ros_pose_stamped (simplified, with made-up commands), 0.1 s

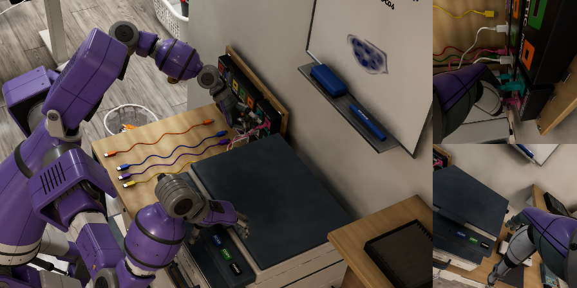R 340 -481 459, 0 0 -100, 100 0 0, 96, tips 15 -12 123, 21 106 124, 4 106 125, -13 107 122. L 706 19 241, 63 -77 -7, 13 1 99, 0, tips 13 -38 124, 16 -59 126, 7 -45 63, -10 -43 56. Base. Camera -61 -1308 1675, 30 64 -71, 92 -38 4
right_pose: {position: {x: 0.3395, y: -0.4814, z: 0.4591}, orientation: {x: -0.707, y: -0.707, z: 0.000, w: 0.000}}
right_gripper: {position: 0.0960}
right_thumb: {thumb_x: 0.0149, thumb_y: -0.0120, thumb_z: 0.1231}
right_index: {index_x: 0.0211, index_y: 0.1056, index_z: 0.1242}
right_middle: {middle_x: 0.0040, middle_y: 0.1063, middle_z: 0.1253}
right_ring: {ring_x: -0.0125, ring_y: 0.1067, ring_z: 0.1216}
left_pose: {position: {x: 0.7061, y: 0.0194, z: 0.2415}, orientation: {x: 0.676, y: 0.282, z: 0.197, w: 0.652}}
left_gripper: {position: 0.0000}
left_thumb: {thumb_x: 0.0126, thumb_y: -0.0380, thumb_z: 0.1239}
left_index: {index_x: 0.0155, index_y: -0.0591, index_z: 0.1261}
left_middle: {middle_x: 0.0065, middle_y: -0.0448, middle_z: 0.0634}
left_ring: {ring_x: -0.0100, ring_y: -0.0430, ring_z: 0.0563}
base: {forward: 0.0000, left: 0.0000, turn_left: 0.000}

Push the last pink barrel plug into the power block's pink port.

right_pose: {position: {x: 0.3405, y: -0.4814, z: 0.4588}, orientation: {x: -0.707, y: -0.707, z: 0.000, w: 0.001}}
left_pose: {position: {x: 0.7154, y: 0.0206, z: 0.2452}, orientation: {x: 0.677, y: 0.295, z: 0.182, w: 0.649}}
left_thumb: {thumb_x: 0.0187, thumb_y: -0.0657, thumb_z: 0.1112}
left_index: {index_x: 0.0217, index_y: -0.0287, index_z: 0.1111}
left_middle: {middle_x: 0.0065, middle_y: -0.0448, middle_z: 0.0625}
left_ring: {ring_x: -0.0100, ring_y: -0.0423, ring_z: 0.0559}
